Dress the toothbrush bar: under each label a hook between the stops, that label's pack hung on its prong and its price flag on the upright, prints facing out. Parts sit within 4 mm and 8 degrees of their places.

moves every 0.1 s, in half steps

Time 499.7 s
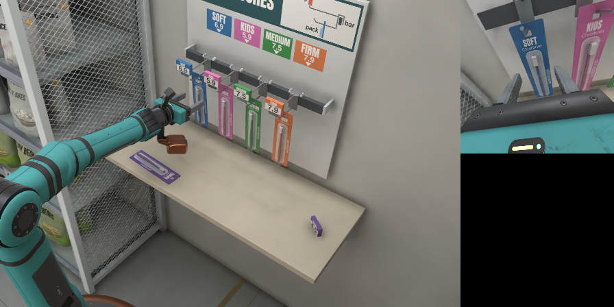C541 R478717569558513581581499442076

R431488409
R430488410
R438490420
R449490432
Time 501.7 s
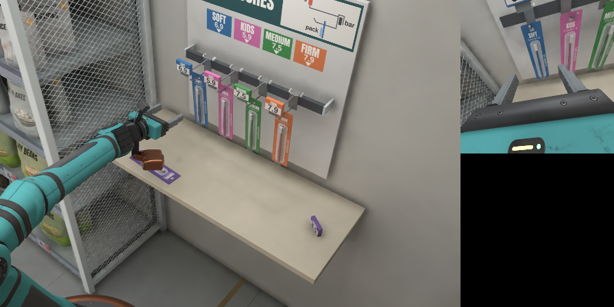C541 R463715548558513581581499442080

done
